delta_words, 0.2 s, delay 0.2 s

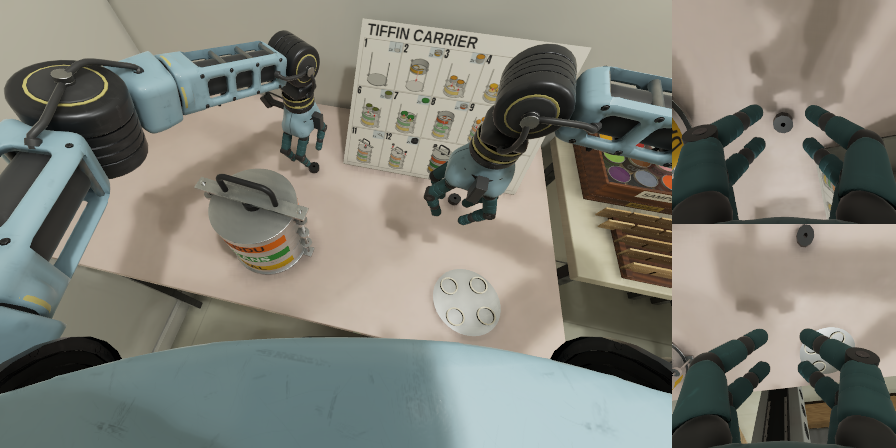R 199 415 246, 0 100 0, 93 0 -36, 29, tips 19 -22 131, 19 22 131, -19 22 131, -19 -22 131. L -71 515 455, 0 100 0, 46 0 89, 38, tips 19 27 131, 19 -27 131, -19 -27 131, -19 28 131. Base. Head 0 63. Camera 575, 0 89 45, 100 0 0

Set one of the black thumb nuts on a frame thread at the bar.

R right 0 open 1t500499501i500500500m500500500r500500500 L right 1 down 8 tipaway 0 close 1t500500500i500500500m500500500r500500500 B500500500 E500499
